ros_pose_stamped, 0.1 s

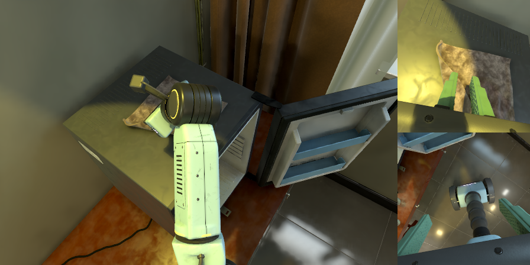R 356 29 1310, 0 0 -100, 0 -100 0, 110. L 582 560 1310, 59 36 -72, 65 -75 16, 21. Camera 188 505 1785, 55 -4 -83, -17 -98 -6
right_pose: {position: {x: 0.3557, y: 0.0287, z: 1.3100}, orientation: {x: 1.000, y: 0.000, z: 0.000, w: 0.000}}
right_gripper: {position: 0.1100}
left_pose: {position: {x: 0.5817, y: 0.5601, z: 1.3098}, orientation: {x: -0.858, y: -0.352, z: -0.368, w: 0.056}}
left_gripper: {position: 0.0212}

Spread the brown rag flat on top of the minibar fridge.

right_pose: {position: {x: 0.3560, y: 0.0288, z: 1.3098}, orientation: {x: 1.000, y: 0.000, z: 0.000, w: 0.000}}
left_pose: {position: {x: 0.5786, y: 0.5210, z: 1.3108}, orientation: {x: -0.841, y: -0.390, z: -0.357, w: 0.116}}
